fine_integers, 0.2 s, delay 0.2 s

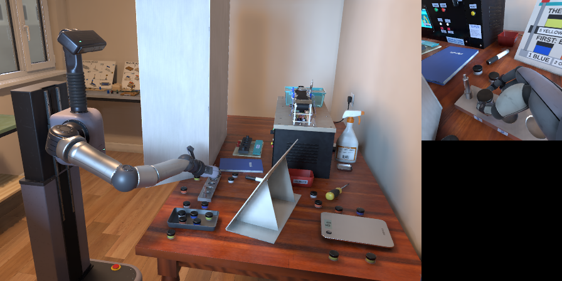R 556 179 36, -5 74 -67, 100 6 0, 13, tips 13 21 104, 13 56 105, 5 38 53, -9 35 47. Base. Camera 814 -1237 676, -18 93 -32, 98 19 1
55575,17940,3573,-16605,-17696,-7416,1299,1282,2135,10436,1285,5631,10514,548,3758,5260,-861,3545,4723,0,0,0

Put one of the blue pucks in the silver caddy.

55608,17903,2327,-16611,-17694,-7413,0,1384,3510,10097,1442,4338,10101,549,3761,5252,-859,3549,4716,-5,-11,0
